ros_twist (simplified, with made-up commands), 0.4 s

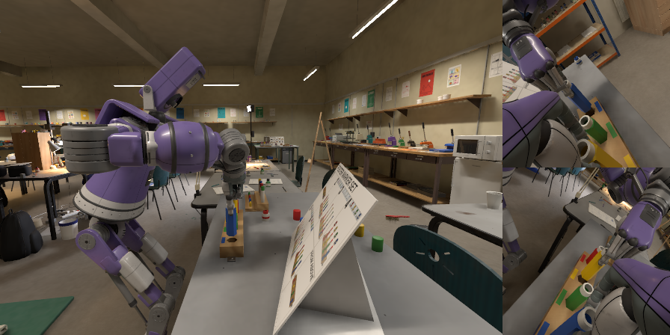R 400 -307 957, 0 0 -100, 1 100 0, 12, tips 15 27 124, 15 65 125, 7 44 63, -10 43 56. L 403 -150 956, 0 0 -100, 1 100 0, 13, tips 16 -27 124, 16 -65 125, 6 -45 62, -10 -43 56. Base. Camera 432 -963 1181, 5 99 -15, 100 -5 -1

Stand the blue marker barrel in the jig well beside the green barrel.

right_twist: {linear: {x: 0.000, y: 0.001, z: -0.077}, angular: {x: 0.02, y: 0.00, z: -0.03}}
right_gripper: {position: 0.000}
right_thumb: {thumb_x: 0.000, thumb_y: 0.000, thumb_z: 0.000}
right_index: {index_x: 0.000, index_y: 0.000, index_z: 0.000}
right_middle: {middle_x: 0.000, middle_y: 0.000, middle_z: 0.000}
right_ring: {ring_x: 0.000, ring_y: 0.000, ring_z: 0.000}
left_twist: {linear: {x: 0.003, y: 0.002, z: -0.075}, angular: {x: 0.00, y: 0.00, z: 0.00}}
left_gripper: {position: 0.000}
left_thumb: {thumb_x: 0.000, thumb_y: 0.000, thumb_z: 0.000}
left_index: {index_x: 0.000, index_y: 0.000, index_z: 0.000}
left_middle: {middle_x: 0.000, middle_y: 0.000, middle_z: 0.000}
left_ring: {ring_x: 0.000, ring_y: 0.000, ring_z: 0.000}
cmd_vel: {linear: {x: 0.000, y: 0.000}, angular: {z: 0.000}}
